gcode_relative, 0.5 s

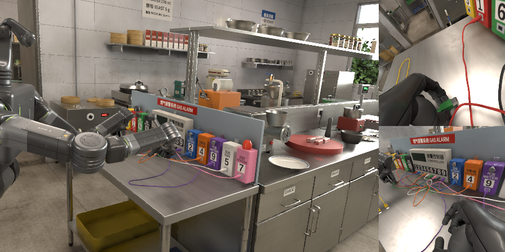R 576 18 133, -48 47 -74, 71 71 0, 14, tips 17 27 106, 17 67 108, 6 43 74, -10 40 66, -22 39 59. L 452 612 15, 15 3 -99, 57 -82 6, 13, tips 15 -33 125, 23 -61 125, 6 -60 124, -10 -41 65, -21 -39 59. Base. Camera 417 -1169 526, 24 95 -21, 97 -23 6

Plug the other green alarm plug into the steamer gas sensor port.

T1 G91 G1 X0.0 Y0.0 Z0.0 A0.0 B0.0 C0.0 S13.4
T2 G91 G1 X0.0 Y0.3 Z0.1 A0.0 B0.0 C0.0 S0.0
T2 M100 (thumb) 1.2 -11.2 -6.0
T2 M100 (index) -0.6 6.1 -2.3
T2 M100 (middle) -0.2 5.6 -2.0
T2 M100 (ring) 0.1 0.1 -4.1
T2 M100 (little) 0.7 -1.1 -3.2
